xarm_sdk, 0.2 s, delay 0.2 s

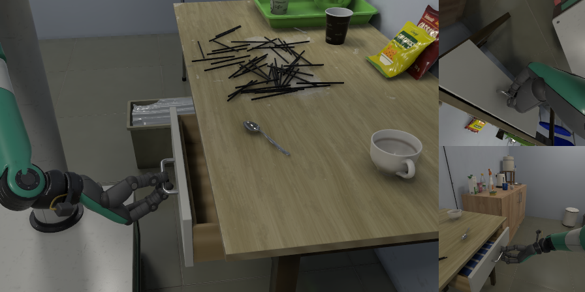R 218 326 664, -35 91 20, -7 19 -98, 3, tips 22 48 153, 30 70 155, 6 74 155. Camera 965 336 1255, -82 12 -56, 15 99 0
arm.set_servo_cartesian([218.3, 325.9, 663.7, -78.3, -0.2, 21.2])
arm.set_gripper_position(25)
arm.move_thumb(21.6, 47.9, 153.0)
arm.move_index(30.0, 70.0, 154.9)
arm.move_middle(6.3, 73.6, 154.7)

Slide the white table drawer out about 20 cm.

arm.set_servo_cartesian([218.5, 273.4, 663.6, -77.9, -0.1, 21.2])
arm.set_gripper_position(0)
arm.move_thumb(24.2, 70.6, 143.9)
arm.move_index(28.8, 54.1, 148.1)
arm.move_middle(6.6, 64.2, 150.9)
